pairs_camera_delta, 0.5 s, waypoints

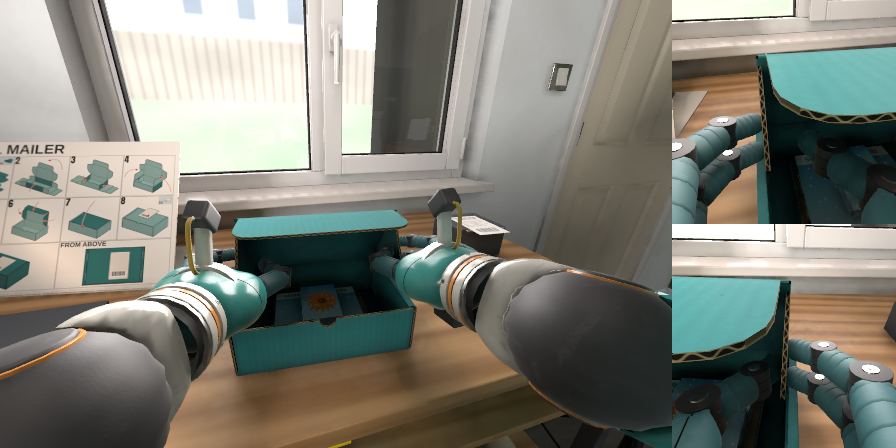R 82 38 361, -21 -10 97, 97 -15 19, 0, tips 0 -7 145, 12 8 146, -12 6 146. L -110 52 323, -4 -11 99, 100 5 5, 24, tips 0 19 145, 12 -23 147, -12 -21 147. Base. Head 0 20. Camera 1071, 0 -94 -35

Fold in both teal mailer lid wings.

R: position x=-1 y=+3 z=+1 rotation rx=-0.3 ry=+0.0 rz=-0.4 thumb thumb_x=+0 thumb_y=+22 thumb_z=-13 index index_x=+0 index_y=-22 index_z=-12 middle middle_x=+0 middle_y=-19 middle_z=-9 | L: position x=-30 y=+5 z=-33 rotation rx=-0.2 ry=+19.5 rz=+7.2 grip=-5 thumb thumb_x=+0 thumb_y=+0 thumb_z=+0 index index_x=+0 index_y=+5 index_z=+0 middle middle_x=+0 middle_y=+4 middle_z=+0 | base forward=+0 left=+0 turn_left=+0.0
